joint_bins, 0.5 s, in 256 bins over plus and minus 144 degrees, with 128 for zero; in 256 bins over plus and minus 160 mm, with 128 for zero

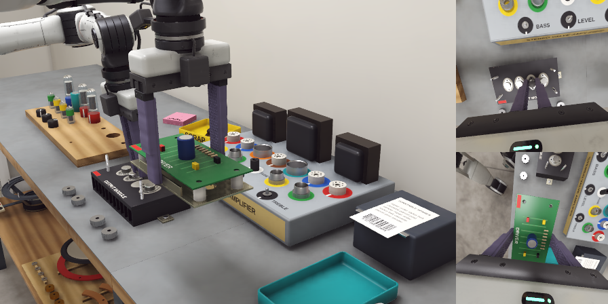R joints 125 27 -117 80 -58 87 -70, 513 -164 1003, 0 0 -100, 90 43 0, 92. L joints 94 30 -88 106 88 -94 -79, 442 102 894, 10 4 -99, 43 -90 1, 18. Torso joints 290. Camera 467 -850 1288, 14 92 -36, 99 -16 -3

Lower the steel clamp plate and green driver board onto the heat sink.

128 128 128 128 128 128 128 163 126 128 127 129 126 129 128 1 128
